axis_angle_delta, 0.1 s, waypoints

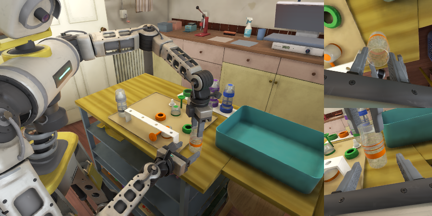R 463 58 61, 72 67 -19, 68 -73 0, 72. L 502 103 118, 0 0 -100, 23 -97 0, 40. Base. Camera 337 -503 603, 4 85 -53, 100 -6 -2

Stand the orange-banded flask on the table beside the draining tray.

right position: -0.1 0.1 0.0; rotation: 0.19 -0.55 0.81 0.4
left position: 0.2 -0.4 -1.6; rotation: -0.14 -0.35 0.92 0.5; gripper: 3.5
base: 0.0 0.0 0.0
